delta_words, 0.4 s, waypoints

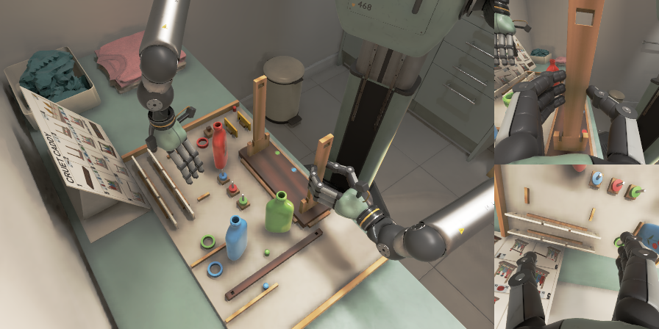R -203 754 579, -1 100 -1, 81 0 -58, 126, tips 0 -75 145, 23 74 147, 0 74 147, -23 74 147. L 181 729 525, -57 -1 82, 82 -2 57, 30, tips 0 24 144, 23 -24 146, 0 -24 146, -23 -24 145. Base. Camera 949, -1 80 60, 100 1 0

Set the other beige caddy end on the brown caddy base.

R left 4 down 8 away 4 ccw 6 close 19t500513500i500486500m500486500r500486500 L right 0 tipaway 0 open 2t500501500i500499500m500499500r500499500 B500500500
